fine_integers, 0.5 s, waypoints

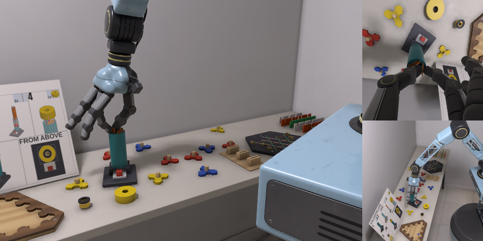R 729 28 161, 18 9 -98, 12 99 11, 1, tips 0 -13 176, 30 94 176, 0 11 178, -30 108 170. Camera 39 507 424, 64 -71 -30, -75 -66 -2
72892,2803,16148,1875,29520,1452,90,0,-1346,17591,3034,9389,17590,0,1075,17828,-3034,10804,17030

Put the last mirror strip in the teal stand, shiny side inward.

72907,2810,16433,1846,29449,1356,908,0,-1746,17596,3034,10261,17154,0,1486,17829,-3034,11227,16714
